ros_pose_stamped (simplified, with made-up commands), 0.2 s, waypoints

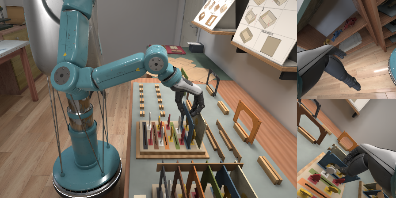R 319 -584 971, 9 -5 -99, 94 -32 10, 15, tips 15 32 124, 21 62 126, 4 62 126. L 144 310 581, -1 0 -100, -100 0 1, 96, tips 15 12 123, 21 -106 124, 4 -106 125. Base. Camera -38 -1019 1317, 37 79 -49, 92 -40 5
right_pose: {position: {x: 0.3185, y: -0.5838, z: 0.9712}, orientation: {x: 0.813, y: 0.580, z: 0.022, w: 0.047}}
right_gripper: {position: 0.0145}
right_thumb: {thumb_x: 0.0150, thumb_y: 0.0322, thumb_z: 0.1245}
right_index: {index_x: 0.0208, index_y: 0.0618, index_z: 0.1257}
right_middle: {middle_x: 0.0040, middle_y: 0.0616, middle_z: 0.1255}
left_pose: {position: {x: 0.1443, y: 0.3101, z: 0.5812}, orientation: {x: 0.707, y: -0.707, z: -0.004, w: 0.004}}
left_gripper: {position: 0.0960}
left_thumb: {thumb_x: 0.0152, thumb_y: 0.0120, thumb_z: 0.1231}
left_index: {index_x: 0.0212, index_y: -0.1057, index_z: 0.1242}
left_middle: {middle_x: 0.0041, middle_y: -0.1062, middle_z: 0.1253}
base: {forward: 0.0000, left: 0.0000, turn_left: 0.000}

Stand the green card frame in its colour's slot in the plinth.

right_pose: {position: {x: 0.3211, y: -0.5800, z: 0.9814}, orientation: {x: 0.813, y: 0.580, z: 0.022, w: 0.047}}
right_gripper: {position: 0.0151}
right_thumb: {thumb_x: 0.0152, thumb_y: 0.0316, thumb_z: 0.1244}
right_index: {index_x: 0.0208, index_y: 0.0619, index_z: 0.1257}
right_middle: {middle_x: 0.0040, middle_y: 0.0618, middle_z: 0.1255}
base: {forward: 0.0000, left: -0.0002, turn_left: 0.000}
